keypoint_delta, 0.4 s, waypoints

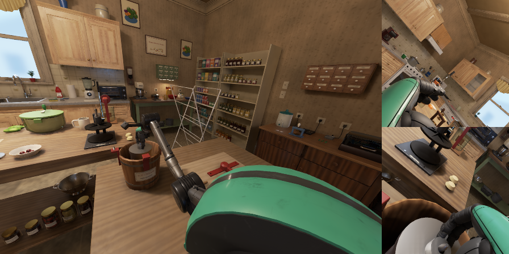R -250 357 624, -7 100 7, -59 -10 80, 26, tips 15 24 124, 24 67 125, 7 64 125, -10 43 56, -22 42 51. L -561 141 -64, -45 -9 89, 85 25 46, 96, tips 15 12 123, 21 -106 124, 4 -106 125, -13 -107 122, -28 -104 102. Base. Head -60 18. Camera 1386, 2 35 94, 100 -7 0

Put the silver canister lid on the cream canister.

R501506500489499512507501488t504529490i497485496m499488495r500500500l501498501 L499501500500500500500500500 B500499501 E501500
